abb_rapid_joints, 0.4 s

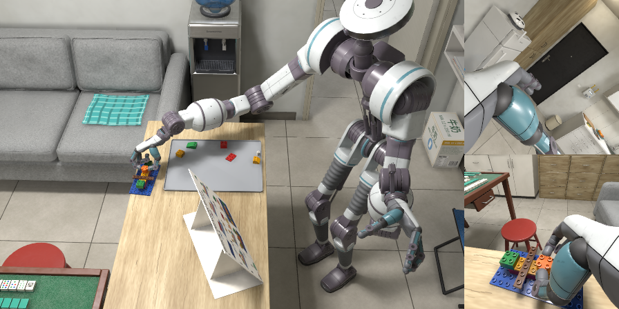R joints 35 33 -5 82 30 -51 50, 813 -457 47, 32 41 -85, 78 -63 -1, 13, tips 24 36 133, 26 83 135, 9 56 79. L joints 31 17 35 138 -11 -78 94, 542 621 524, 96 21 -16, 22 -98 0, 119, tips 21 14 152, 30 -130 154, 6 -130 154. Torso joints 519. Base. Camera 1315 1076 1616, -39 -62 -68, -85 53 0
T_ROB_R: MoveAbsJ [35.1,32.7,-5.0,81.6,29.8,-51.4,50.5], vmax, fine, tool0;
T_ROB_R: g_MoveTo 12.8;
T_ROB_R: Set_thumb [24.0,36.0,133.2];
T_ROB_R: Set_index [26.0,82.5,134.6];
T_ROB_R: Set_middle [8.8,55.9,78.7];
T_ROB_L: MoveAbsJ [31.5,17.1,35.3,138.2,-10.9,-78.2,93.5], vmax, fine, tool0;
T_ROB_L: g_MoveTo 119.0;
T_ROB_L: Set_thumb [21.4,13.6,151.9];
T_ROB_L: Set_index [29.9,-129.6,153.6];
T_ROB_L: Set_middle [5.8,-130.1,154.5];
Set_torso [518.5];
Set_base [0.0,0.0,0.0];

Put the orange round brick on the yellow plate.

T_ROB_R: MoveAbsJ [35.1,33.0,-5.5,80.5,31.4,-49.9,48.2], vmax, fine, tool0;
T_ROB_R: g_MoveTo 0.0;
T_ROB_R: Set_thumb [24.9,44.6,129.9];
T_ROB_R: Set_index [27.3,75.1,132.0];
T_ROB_R: Set_middle [8.8,56.0,78.8];
T_ROB_L: Set_thumb [21.4,13.5,151.9];
T_ROB_L: Set_index [29.9,-129.5,153.6];
Set_base [-0.1,0.0,0.0];
